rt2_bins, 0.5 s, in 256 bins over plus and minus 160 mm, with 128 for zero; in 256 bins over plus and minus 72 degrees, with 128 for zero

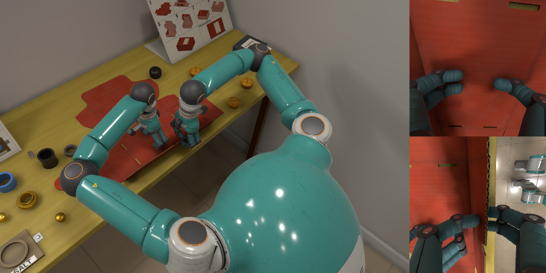R 416 -38 40, 11 6 -99, -99 0 -11, 1, tips 0 -6 126, 12 12 129, -12 11 130. L 512 20 1, 1 -7 -100, 100 0 1, 42, tips 0 31 129, 12 -28 128, -12 -29 129. Base. Camera -80 407 883, 42 -47 -78, -70 -71 5

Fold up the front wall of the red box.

0 128 127 133 128 127 129 201 128 113 132 128 138 130 128 138 129 127 128 124 128 128 128 163 128 128 128 128 128 129 128 128 128 128 128 128
